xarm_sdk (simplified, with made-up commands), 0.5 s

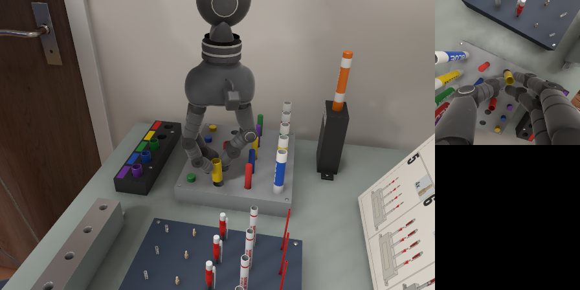R 673 -80 54, -4 -3 -100, -100 -9 4, 4, tips 0 -14 176, 15 19 178, -15 6 176. Camera 633 -598 418, 6 83 -55, 100 -8 -1
arm.set_servo_cartesian([672.9, -79.9, 53.9, 177.7, -1.5, -85.0])
arm.set_gripper_position(21)
arm.move_thumb(0.0, -13.8, 175.8)
arm.move_index(15.2, 19.4, 178.0)
arm.move_middle(-15.2, 5.5, 176.1)

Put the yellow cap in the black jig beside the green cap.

arm.set_servo_cartesian([632.4, -15.7, 77.1, 177.6, -1.6, -85.0])
arm.set_gripper_position(0)
arm.move_thumb(0.0, -8.1, 173.5)
arm.move_index(15.2, 10.5, 175.1)
arm.move_middle(-15.2, 5.2, 176.0)
